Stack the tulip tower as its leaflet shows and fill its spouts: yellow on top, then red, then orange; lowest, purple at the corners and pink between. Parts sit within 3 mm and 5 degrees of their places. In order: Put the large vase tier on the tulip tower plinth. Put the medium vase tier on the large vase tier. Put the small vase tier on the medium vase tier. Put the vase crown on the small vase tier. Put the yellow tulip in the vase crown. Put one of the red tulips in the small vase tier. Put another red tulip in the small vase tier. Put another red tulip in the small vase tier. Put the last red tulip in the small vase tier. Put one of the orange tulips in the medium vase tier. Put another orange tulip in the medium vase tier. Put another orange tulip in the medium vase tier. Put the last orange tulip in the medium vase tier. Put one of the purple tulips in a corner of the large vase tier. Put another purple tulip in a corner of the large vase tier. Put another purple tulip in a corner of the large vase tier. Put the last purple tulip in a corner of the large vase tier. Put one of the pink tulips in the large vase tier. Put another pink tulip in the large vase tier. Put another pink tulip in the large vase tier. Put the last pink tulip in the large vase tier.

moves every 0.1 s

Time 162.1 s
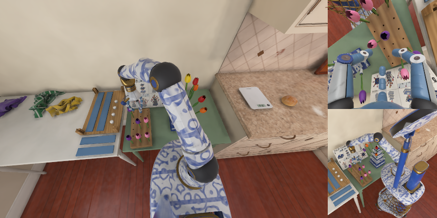C555 R455651356510596474442527577051t500466646i529517647m471517647e500556320

R490516476493494508500
R494514484496496505500
R498508492
hold
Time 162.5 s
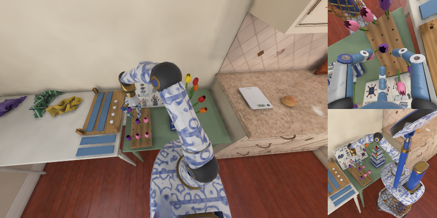C555 R452656350506595470437527573051t500466646i529517647m471517647e501556321

hold
hold
R499510497500500501500i499499500m501499500
R499521493t500504499i494496498m506497498
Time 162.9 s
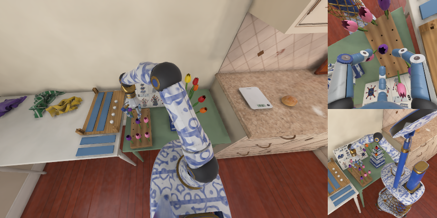C555 R452659349505595470437527573050t500466646i529517647m472516647e501556321

R500526491t500502500i498498500m502499500
R500526491i498499500m502499500
R500522492t500504499i494497498m505497498
R501517494t500501500i499500500m501499500
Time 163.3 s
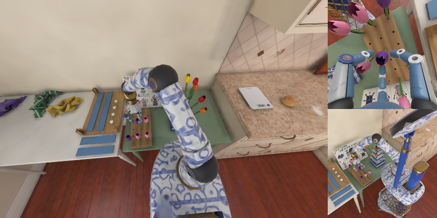C555 R452670346505595470437527573040t500470646i524514645m476514645e499559323

R501509496t500503499i496498499m504497499
R500503499500500501500t500499501i503502501m497501501
R500500500
Rt500499501m497502501
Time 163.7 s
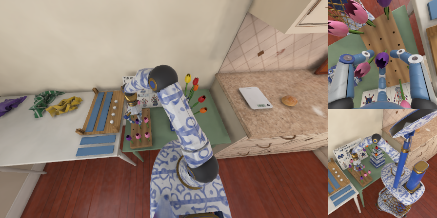C555 R452671345504595470437526573043t500470647i525515646m475514646e498560323

Rt500502500i499499500m502500500
R500499500t500508500i493496500m507496500
Rt500512500i491494500m510494500
R500498500t500512500i490494500m509494500
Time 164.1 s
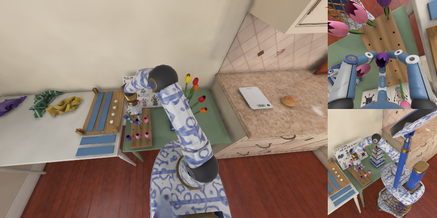C555 R452671345504595470437526573030t500477647i520512647m480512647e498560323

Rt500502499i499500499m501499499
R500499500t500503497i495497497m505497497
R500497500t500506495i491494494m510494494
R500490500t500508496i490493495m511493495
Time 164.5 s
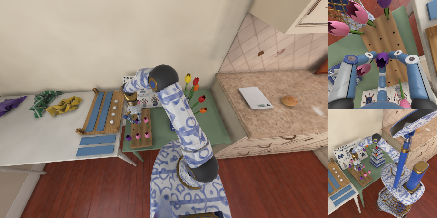C555 R452670345504595470437526573029t500477646i520511646m481511646e499560323

R501482500m510494495
R501474500i491495496
R500470500
R500473500
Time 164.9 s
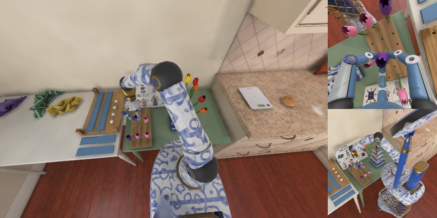C555 R452658345504595470436526573029t500477646i520511646m481511646e501555320

R500481500
R500490500
hold
hold
hold
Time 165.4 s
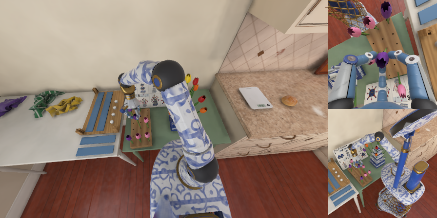C555 R452655345504595470436526573029t500477646i520511646m481511646e502553318

hold
R501485499500499499500
R501469499501498498500
R501456498502497497500
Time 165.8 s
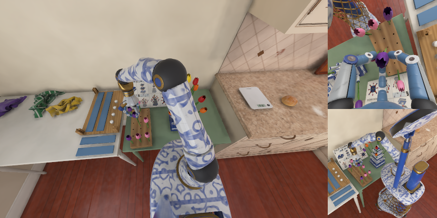C555 R452646345507595471436526572029t500477646i520511646m481511646e503550316

R501449498503497496500
R502447496503496496500
R505449492503496496500
R511460488503496495500
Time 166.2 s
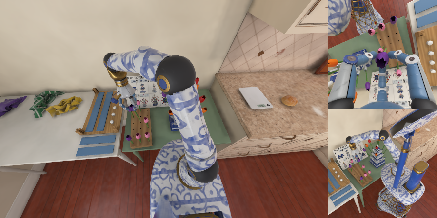C555 R454624343513596476433526570029t500477646i520511646m481511646e506544307

R519475484503495495500
R529492482505493492500
R538505482507490490500
R543515483508488488500
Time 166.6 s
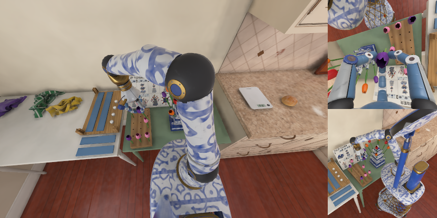C555 R468622335526596487428528564029t500477646i520511646m481511646e511536297

R545520484509488488500
R545523484509488488500
R545524484508488489500
R543524486507491491500
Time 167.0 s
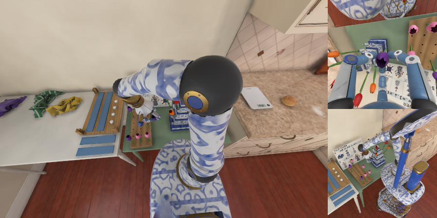C555 R488632329542591505423533555029t500477646i520511646m481511646e517532287

R538522490505494494500
R527519495503496496500
R515515500
R507511503500499499500
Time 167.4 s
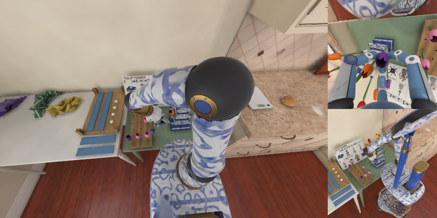C555 R498640328546588510422535552029t500477646i520511646m481511646e519531284

R504508503
R503507503
R503507503
R502504502
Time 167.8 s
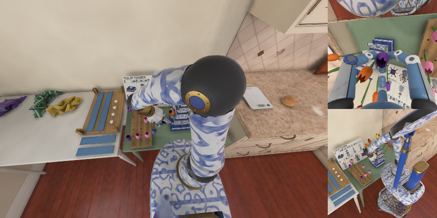C555 R499643329546588510422535552029t500477646i520511646m481511646e518532286

hold
hold
R501504502
R502509504
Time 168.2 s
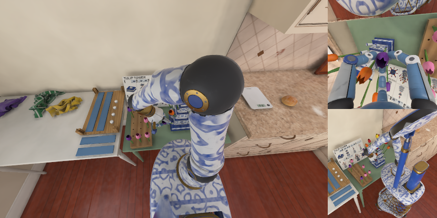C555 R500644330546588510422535552029t500477646i520511646m481511646e517532287

R503509504
R503506504
R503506504i491494496
R503508505
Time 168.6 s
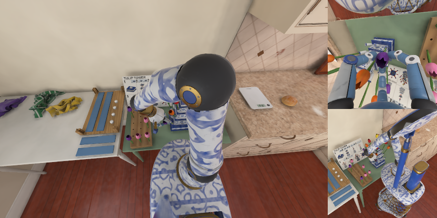C555 R501648331546588510422535552029t500477646i520511646m481511646e516533289

R503511504501500500500
R503515503502500499500
R503518502502500498500
R503519504502500498500
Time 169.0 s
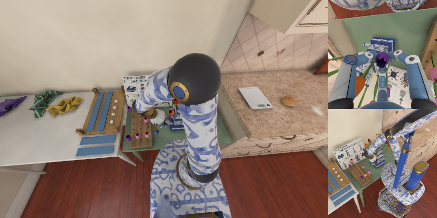C555 R502654333548587512423536553029t500477646i520511646m481511646e513535294

R504516504502500499500
R503512503
R502506501501499500500
hold
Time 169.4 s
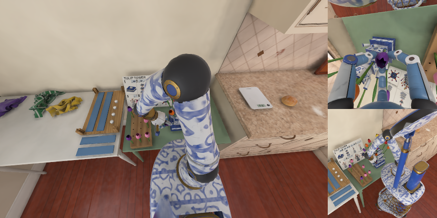C555 R503658334549586514423535553029t500477646i520511646m481510645e510537297

R501502501500500500500
hold
Rt500506498i493496497m506496497
R501501501t500502499i498499499m502499499
Rt500499500i501500500m500501500
Rt500499500i501501500m499501500
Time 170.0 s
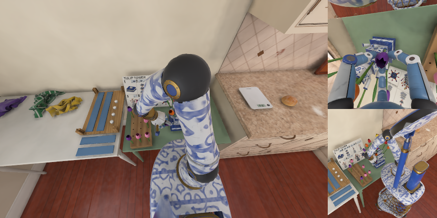C555 R503658334549586514423535554031t500476646i521511646m480511645e510537297

R500500500t500499500i501501500m498501500
Rt500498500i502501500m498501500
R499497499t500494500i505503500m495503500
R495490498t500493500i507504501m493504501
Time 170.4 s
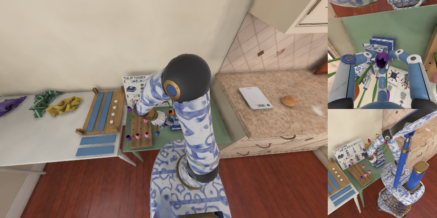C555 R503658334549586514423535554037t500472646i523513646m478513645e510537297

R491483496m494504501
R488478496i503503501m496503501
R485478498500500502500t500499500
R478484505500500508500i501501500
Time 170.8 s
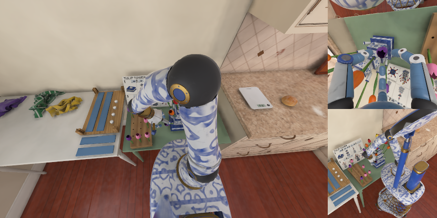C555 R498650333548587514423534553049t500467646i528516647m472516646e513534292

R472492512500501513500
R469498518500501516500m499500500
R467502522500500517500
R465504524500500518500
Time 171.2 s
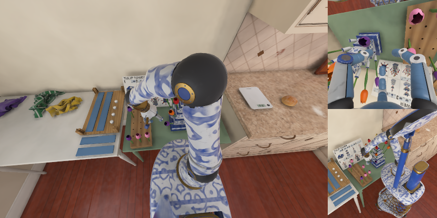C555 R484648340528595514418517554050t500467646i529517647m471517647e514534293

R464504525500500518500
R463505526500500519500
R461505526501500519500
R462505526501500519500
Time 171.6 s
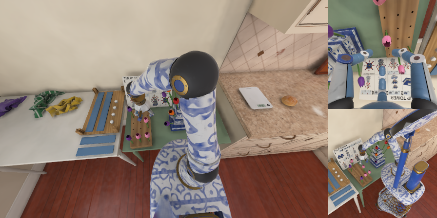C555 R467650351503599514416495555051t500467646i529517647m471516647e513537300

R462505525500500519500
R465505525500500519500
R466505523501500519500
R469506520501500518500
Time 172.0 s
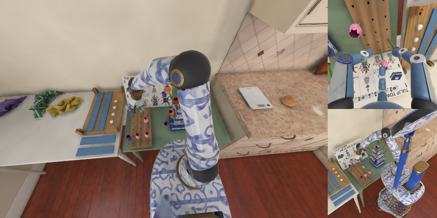C555 R451652361477596514421473555051t500467646i529517647m471516647e514542309

R473508518500500516500
R479511514500500511500
R486512509501500507500
R493508503
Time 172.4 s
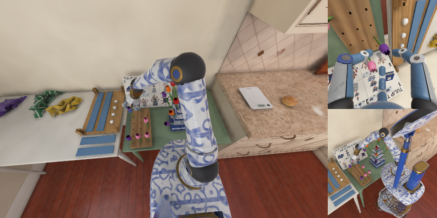C555 R441657368462591515426460555051t500467646i529517647m471516647e515548318

hold
hold
R494509504500500501500t500502500i497499500m502499500
R488519508i497498499m503498499
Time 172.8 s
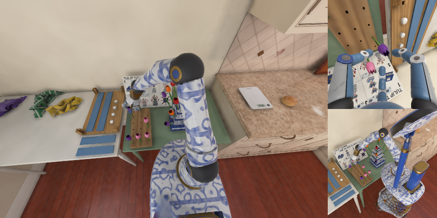C555 R440659369460591515427459555050t500467646i529517647m471516647e514550320

R485525509t500505499i492496498m508496498
R486525507500500501500t500500501i499499500m501500500
R489522504t500503499i496498499m503498499
R493518503500500500500t500500501i502501501m498501501
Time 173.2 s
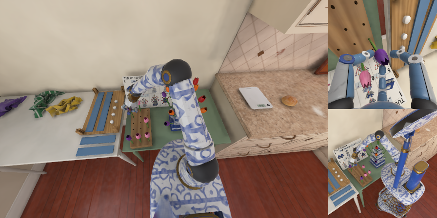C555 R434669371460590514427459555041t500470646i524514646m475514646e509558326

R496510501
hold
hold
R500499500t500504499i498499500m502499500
